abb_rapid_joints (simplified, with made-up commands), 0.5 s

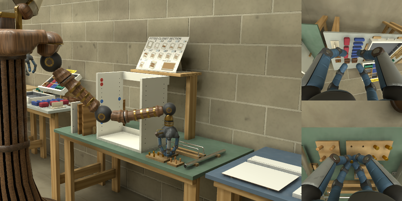R joints 47 39 14 64 -9 -103 -98, 497 -831 45, 0 0 -100, 79 61 0, 5, tips 0 -13 179, 12 0 179, 0 12 179, -13 0 179. L joints 97 74 -61 127 75 -105 -28, 499 599 464, 38 15 -91, -65 74 -15, 49, tips 0 35 179, 35 0 179, 0 -34 179, -35 0 179. Torso joints 346. Base. Camera -1249 -1971 726, 80 58 -16, 59 -80 2
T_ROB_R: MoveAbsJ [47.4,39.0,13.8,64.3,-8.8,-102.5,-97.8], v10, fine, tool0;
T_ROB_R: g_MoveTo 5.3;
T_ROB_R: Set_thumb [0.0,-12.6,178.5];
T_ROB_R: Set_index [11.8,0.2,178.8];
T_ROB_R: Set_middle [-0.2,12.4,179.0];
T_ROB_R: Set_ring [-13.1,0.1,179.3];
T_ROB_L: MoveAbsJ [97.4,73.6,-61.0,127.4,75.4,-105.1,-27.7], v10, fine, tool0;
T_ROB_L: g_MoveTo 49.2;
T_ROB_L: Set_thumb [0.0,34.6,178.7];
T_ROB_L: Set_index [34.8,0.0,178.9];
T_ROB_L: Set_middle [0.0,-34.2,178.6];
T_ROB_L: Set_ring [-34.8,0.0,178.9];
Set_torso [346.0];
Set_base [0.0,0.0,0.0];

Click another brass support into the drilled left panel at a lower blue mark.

T_ROB_R: MoveAbsJ [45.3,31.2,14.6,83.4,-6.9,-108.7,-97.3], v200, fine, tool0;
T_ROB_R: g_MoveTo 0.0;
T_ROB_R: Set_thumb [0.0,7.4,165.5];
T_ROB_R: Set_index [-16.7,0.2,158.3];
T_ROB_R: Set_middle [-0.2,-18.1,157.5];
T_ROB_R: Set_ring [17.4,0.1,157.8];
T_ROB_L: g_MoveTo 49.4;
T_ROB_L: Set_thumb [0.0,34.7,178.7];
T_ROB_L: Set_index [35.1,0.0,178.9];
T_ROB_L: Set_middle [0.0,-34.4,178.7];
T_ROB_L: Set_ring [-35.2,0.0,178.8];
Set_base [0.0,-0.1,0.0];
